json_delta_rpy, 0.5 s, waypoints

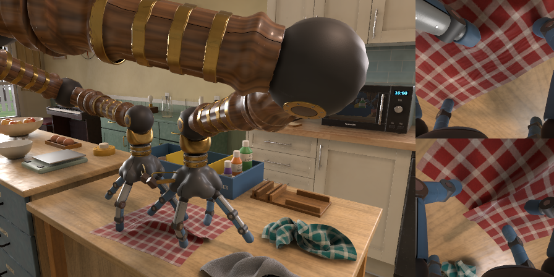R 474 -295 28, 0 0 -100, 98 17 0, 99, tips 0 -60 179, 146 0 157, 0 59 179, -146 0 158. L 476 -84 16, 0 0 -100, -99 -17 0, 184, tips 0 101 179, 145 0 158, 0 -103 178, -146 0 157. Base. Camera -69 -758 437, 77 60 -23, 62 -79 0

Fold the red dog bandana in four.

{"right": {"position": {"x": 0.0, "y": 0.9, "z": 0.1}, "thumb": {"thumb_x": 0.0, "thumb_y": 0.5, "thumb_z": 0.2}, "index": {"index_x": 0.3, "index_y": 0.0, "index_z": 0.1}, "middle": {"middle_x": 0.0, "middle_y": 0.4, "middle_z": 0.0}, "ring": {"ring_x": 0.8, "ring_y": 0.0, "ring_z": 0.7}}, "left": {"position": {"x": -0.2, "y": -0.1, "z": -0.6}, "rotation": {"roll": -0.2, "pitch": -0.3, "yaw": 0.0}, "grip": 0.60, "thumb": {"thumb_x": 0.0, "thumb_y": -28.3, "thumb_z": 2.7}, "index": {"index_x": -8.1, "index_y": 0.0, "index_z": 6.2}, "middle": {"middle_x": 0.0, "middle_y": 45.5, "middle_z": 3.2}, "ring": {"ring_x": 8.9, "ring_y": 0.0, "ring_z": 6.7}}, "base": {"forward": 0.0, "left": -0.1, "turn_left": 0.0}}
